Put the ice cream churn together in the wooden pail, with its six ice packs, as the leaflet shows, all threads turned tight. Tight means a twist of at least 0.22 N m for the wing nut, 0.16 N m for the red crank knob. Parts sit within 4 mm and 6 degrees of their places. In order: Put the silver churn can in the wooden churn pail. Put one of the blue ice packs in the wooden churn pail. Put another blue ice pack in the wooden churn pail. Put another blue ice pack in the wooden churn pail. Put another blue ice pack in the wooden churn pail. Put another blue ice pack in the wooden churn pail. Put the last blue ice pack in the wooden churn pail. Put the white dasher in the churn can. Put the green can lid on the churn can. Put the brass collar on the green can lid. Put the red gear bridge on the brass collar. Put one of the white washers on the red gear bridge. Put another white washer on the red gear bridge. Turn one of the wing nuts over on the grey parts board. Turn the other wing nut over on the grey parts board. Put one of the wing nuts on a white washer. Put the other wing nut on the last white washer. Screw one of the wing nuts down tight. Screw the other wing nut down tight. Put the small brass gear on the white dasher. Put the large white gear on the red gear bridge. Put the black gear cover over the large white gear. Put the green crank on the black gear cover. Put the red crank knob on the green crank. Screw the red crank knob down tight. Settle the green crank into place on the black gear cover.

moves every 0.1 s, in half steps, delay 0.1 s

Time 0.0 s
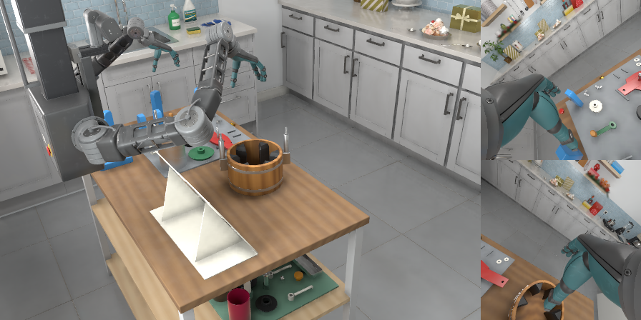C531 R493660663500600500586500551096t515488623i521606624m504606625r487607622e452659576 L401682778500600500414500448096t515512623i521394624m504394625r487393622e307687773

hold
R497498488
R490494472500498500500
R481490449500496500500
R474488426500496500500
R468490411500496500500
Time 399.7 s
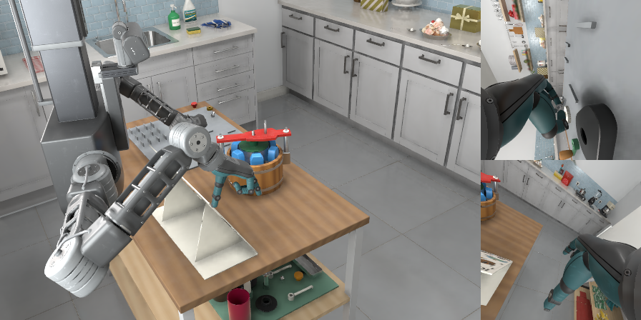C531 R484669493499600500594501535072t515488623i516605624m507544575r490540566e402666434 L433741735468562572414513451004t518467606i518441608m506455563r490457556e354667717

L526496497475490472500
L524496497478490473500
L524498497478490473500
L524500497475490472500
L524500497475490472500
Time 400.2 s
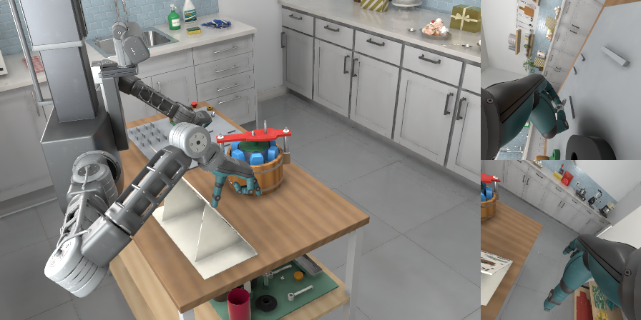C531 R484669493499600500594501535072t515488623i516605624m507544575r490540566e402666434 L440741734481583553424522439004t517467606i518441608m506455563r490457556e352664717

L524498497477490471500
L524500497478490473500
L524504497478490473500
L524508497477490471500
L524510495475490472500
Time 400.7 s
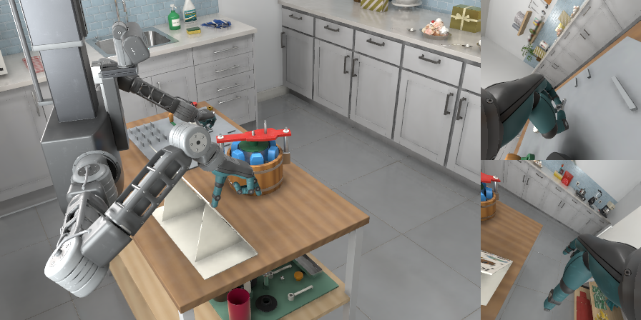C531 R484669493499600500594501535072t515488623i516605624m507544575r490540566e402666434 L448742732501595533437526427004t517467606i518441608m506455563r490457556e351663716

L524512497475490472500
L524512497477490471500
L524512495478490473500
L522512496478490473500
L522514498477490471500
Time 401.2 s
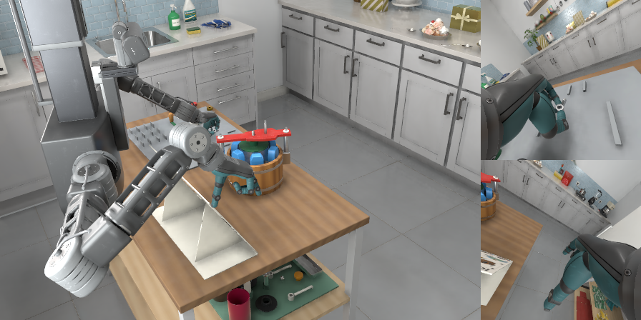C531 R484669493499600500594501535072t515488623i516605624m507544575r490540566e402666434 L455746730524596512451523416004t517467606i518441608m506455563r490457556e351664716

L522514498475488472500
L524514497476488474500
L524514495478490473500
L520516496480492475500
L512518497487494483500
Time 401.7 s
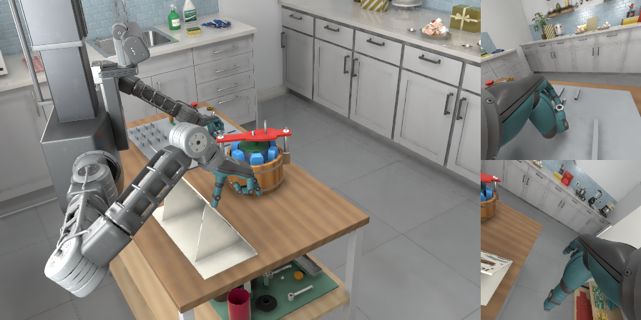C531 R484669493499600500594501535072t515488623i516605624m507544575r490540566e402666434 L462750729548588496465514407004t517467606i518441608m506455563r490457556e352666717

L506518498
L502510499499500498500
L500504500
hold
hold
hold
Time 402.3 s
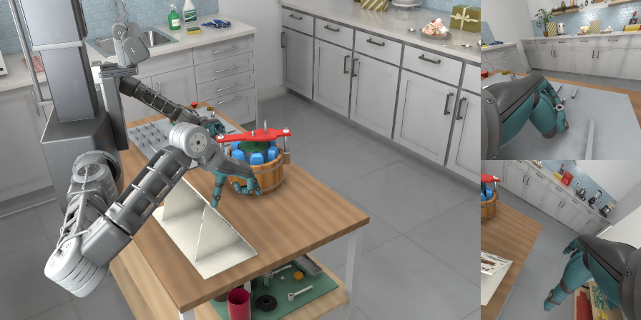C531 R484669493499600500594501535072t515488623i516605624m507544575r490540566e402666434 L463752728550586494466514407004t517467606i518441608m506455563r490457556e353668717

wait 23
L501504502496500501500
L501508502492500502500
L500510500493500504500
L500508500495500504500
hold
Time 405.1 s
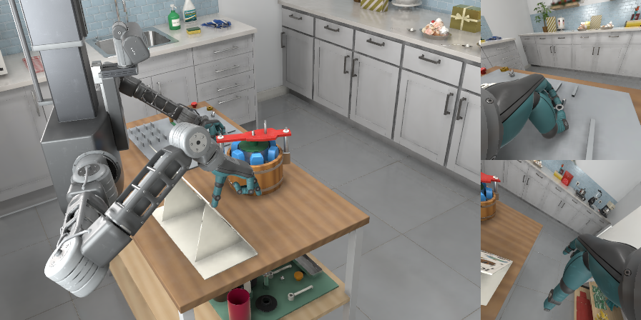C531 R484669493499600500594501535072t515488623i516605624m507544575r490540566e402666434 L463753729549587490466508406004t518467606i518441608m506455563r490457556e353668717

L501506498
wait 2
Lt500497498i501506497
Lt500499499i500502499
Lt500501500i500499500
Lt500503501i500497500
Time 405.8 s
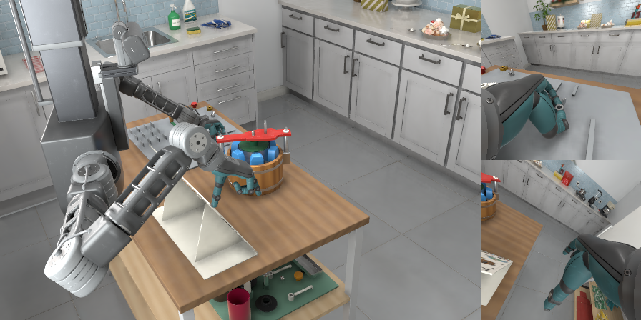C531 R484669493499600500594501535072t515488623i516605624m507544575r490540566e402666434 L463754729548587490466508406004t518467606i518440609m506455563r490457556e353668717

Lt500505501i500496500
Lt499510502i499489499m500501504r500501504
Lt499512502m500501506r500501505
Lt498514503i499494499m500500506r500501505
Lt498512501m500500506r500501505
